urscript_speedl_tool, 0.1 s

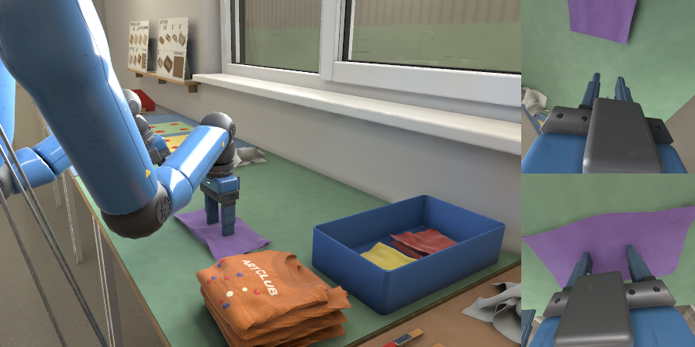R -93 415 871, 0 100 0, 56 0 -83, 64. L -248 363 991, 29 94 18, -79 34 -51, 30. Base. Camera 1209, 0 32 95, 100 0 0

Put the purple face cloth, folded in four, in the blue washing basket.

speedl(in_tool([-0.004, 0.008, 0.010, 0.00, 0.00, 0.00]), a=5) # right
rq_move(88) # right
speedl(in_tool([0.000, 0.000, 0.000, 0.00, 0.00, 0.00]), a=5) # left
rq_move(174) # left
set_base([0.000, 0.000, 0.00])
